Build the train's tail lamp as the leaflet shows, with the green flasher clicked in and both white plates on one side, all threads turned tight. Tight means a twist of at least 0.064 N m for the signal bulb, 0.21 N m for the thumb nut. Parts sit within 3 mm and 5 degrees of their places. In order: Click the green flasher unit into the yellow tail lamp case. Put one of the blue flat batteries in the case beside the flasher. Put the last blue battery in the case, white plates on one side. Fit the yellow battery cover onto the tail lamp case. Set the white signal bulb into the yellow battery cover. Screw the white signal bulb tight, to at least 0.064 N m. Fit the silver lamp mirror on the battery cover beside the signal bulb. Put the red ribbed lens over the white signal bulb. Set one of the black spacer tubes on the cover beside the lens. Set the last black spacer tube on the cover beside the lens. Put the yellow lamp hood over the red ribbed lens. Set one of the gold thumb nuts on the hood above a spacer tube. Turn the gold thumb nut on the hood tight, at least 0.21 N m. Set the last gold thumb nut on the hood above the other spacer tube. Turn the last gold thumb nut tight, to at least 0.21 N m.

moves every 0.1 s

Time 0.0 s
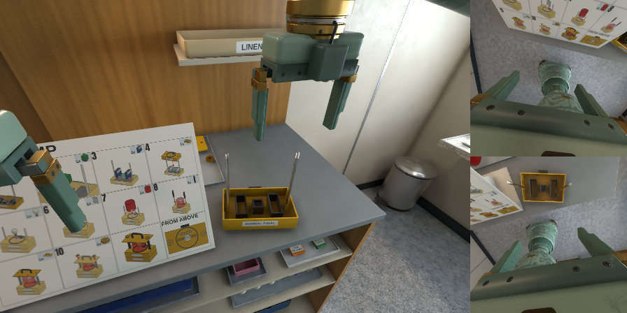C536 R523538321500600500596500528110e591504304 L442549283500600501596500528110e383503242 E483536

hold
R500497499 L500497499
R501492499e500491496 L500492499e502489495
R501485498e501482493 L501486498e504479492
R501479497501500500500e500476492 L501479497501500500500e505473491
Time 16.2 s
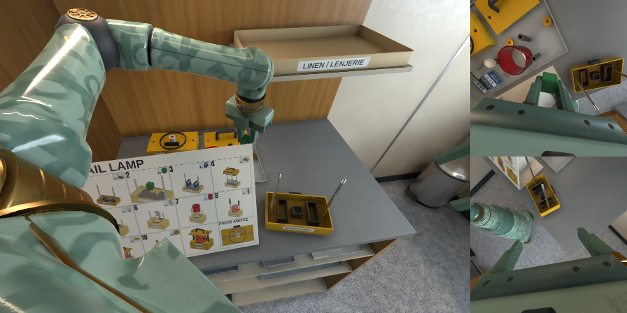C546 R606583314454587518536500593110e614540234 L509599362499600508583505445027e443529346 E539546

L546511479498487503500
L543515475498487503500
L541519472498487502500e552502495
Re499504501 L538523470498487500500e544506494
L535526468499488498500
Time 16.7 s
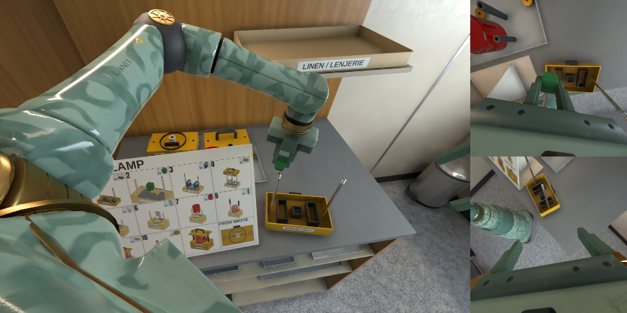C546 R606583314453587518536500593110e614541234 L535609347492600502595509469027e472530345 E539546

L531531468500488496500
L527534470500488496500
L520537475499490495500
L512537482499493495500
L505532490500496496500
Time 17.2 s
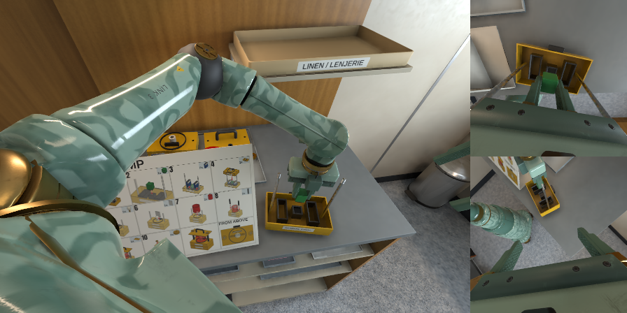C546 R606583314453587518536500593110e613541234 L548627333498600500599502488027e485541341 E539546

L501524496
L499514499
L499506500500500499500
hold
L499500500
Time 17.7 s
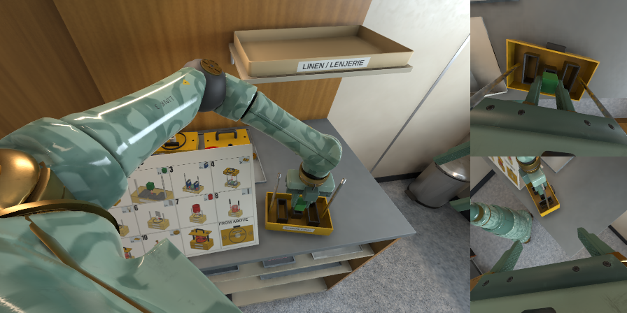C546 R606583314453587518536500593110e614541234 L549635332500600500599500489027e485545341 E539546

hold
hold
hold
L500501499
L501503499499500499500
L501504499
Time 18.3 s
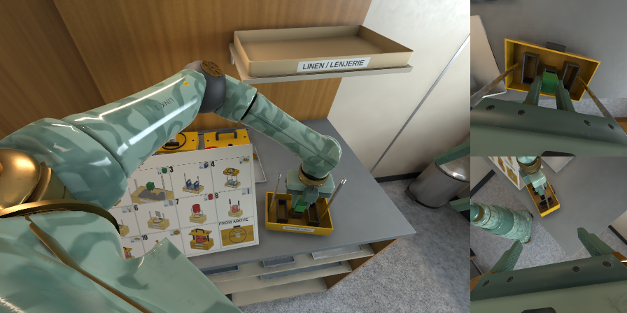C546 R606583314453587518536500593110e614541234 L549636332501600499599499489027e485546340 E539546

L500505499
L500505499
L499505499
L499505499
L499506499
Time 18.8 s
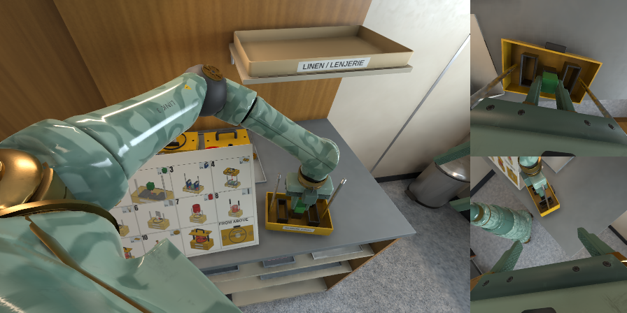C546 R606583314453587518536500593110e614541234 L549638332501600499599499489027e486548340 E539546

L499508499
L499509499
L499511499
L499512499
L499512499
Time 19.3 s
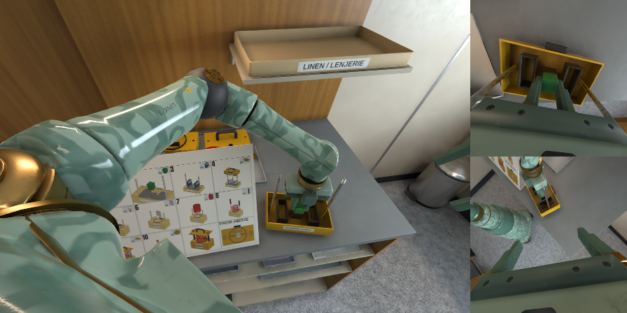C546 R606583315454587518536500593110e614542235 L550639332501600499599499489027e487549340 E539546

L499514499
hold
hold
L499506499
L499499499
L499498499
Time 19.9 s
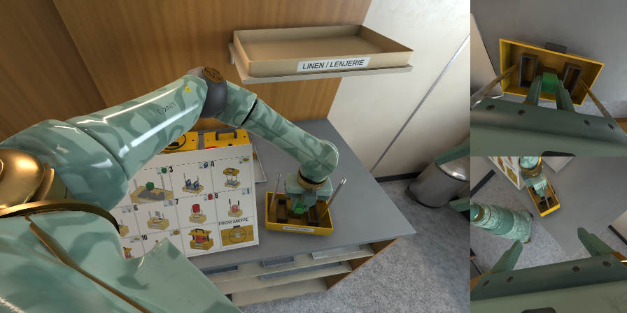C546 R606583314453587518536500593110e613541234 L549639332501600499599499489027e486549340 E539546

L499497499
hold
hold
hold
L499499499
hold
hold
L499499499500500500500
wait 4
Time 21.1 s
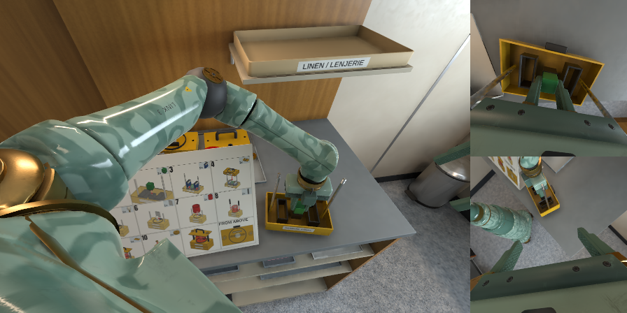C546 R606583314453587518536500593110e614541234 L549639332501600499599499489027e486549340 E539546

L499499500500500500519
hold
hold
L500500499
L500497499
L500484499
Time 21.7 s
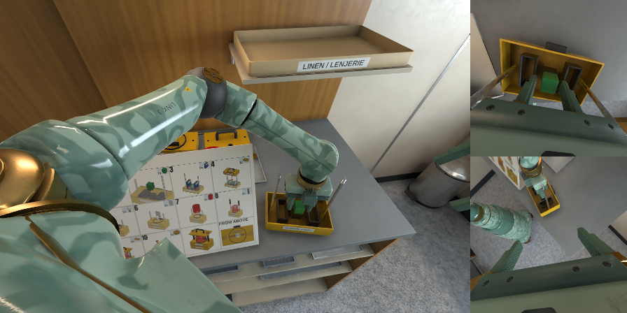C546 R606583314453587518536500593110e614541234 L549639332501600499599499489046e486549340 E539546

L499470500
L497458502500505501500
L493451505500510501496
L486450509500517498500
L479452513499524496500
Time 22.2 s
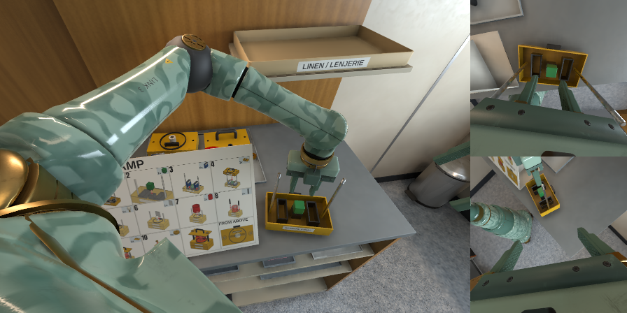C546 R606583314453587518536500593110e613541234 L546617334502600500597498475042e478536344 E539546

R499499500 L474455517499528495500
L472457519499530494500
L471459519498531493500
L469460519498532493500
L467461519498532492500
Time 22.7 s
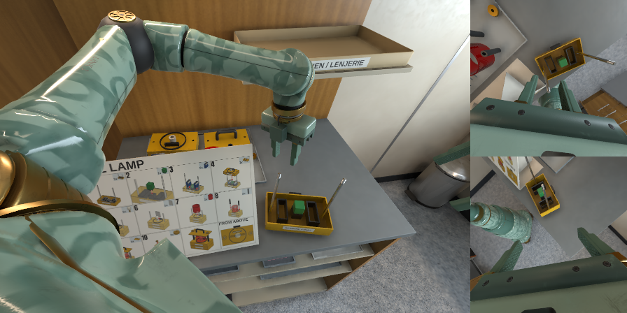C546 R606583314453587518536500593110e614541234 L531594344513599494569487428042e453530347 E539546

L465463519498532492500
L461468517498532492500
L457475515498532492500
L453487515499532493500
L451498516500531494500
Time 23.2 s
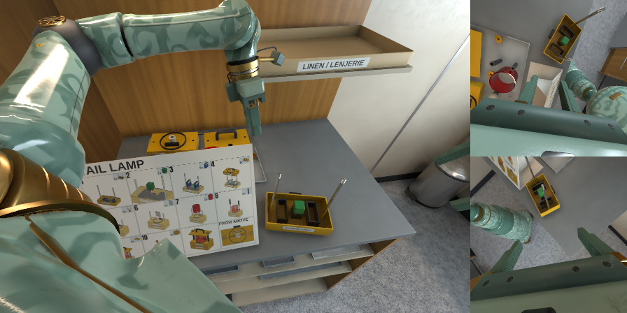C546 R606583314453587518536500593110e614541234 L510579353521596482515478404042e429532344 E539546

L450510517500531494500
L450518518500531494500
L452523517501530495500
L453526516502529495500
L454528515501529495500
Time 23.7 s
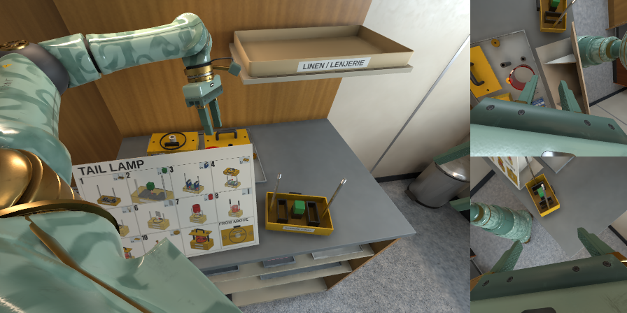C546 R606583314453587518536500593110e614541234 L484589362518594472459481410042e415538337 E539546

L455528514501528494500
L455529515501528494500
L455530515502528494500
L456531515502528494500
L456531514501527494500
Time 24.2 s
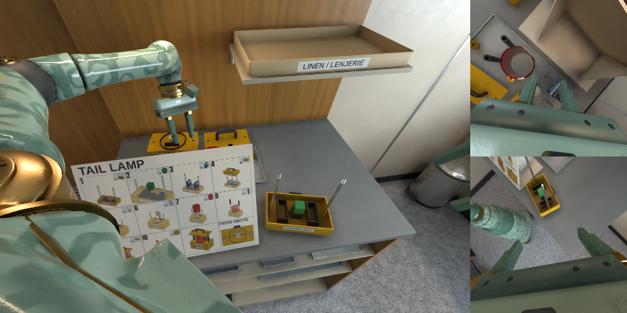C546 R606583314453587518536500593110e614541234 L461605371512593466419490442042e409543334 E539546

L457533513501527494500
L461534511501525494500e504506503
L468535507501521495500
L476534503501516496500
L486530497501510498500
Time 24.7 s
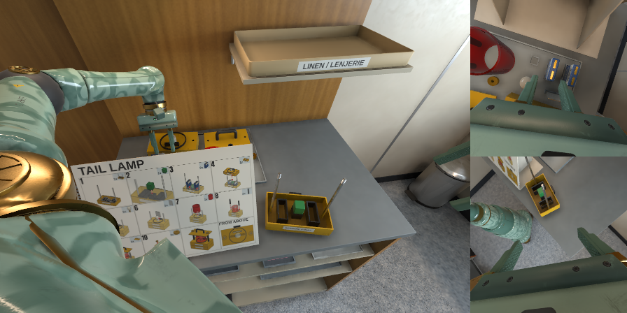C546 R606583314453587518536500593110e614541234 L442624376507592462402499480042e411547334 E539546

L494522495501505499500
L499512496
L500505498
hold
L501500499
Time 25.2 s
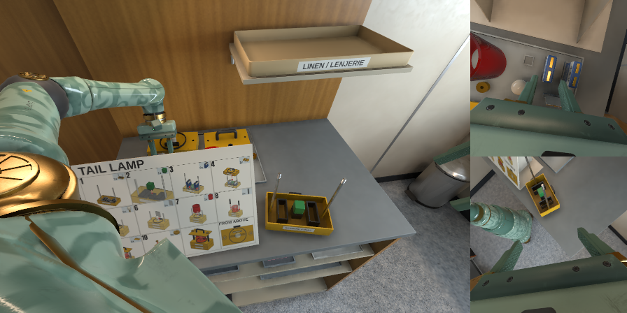C546 R606583314453587518536500593110e614541234 L440630374506593463401500484042e411549334 E539546

hold
hold
L500510496501500500500
L501520493501499500500
L501521492
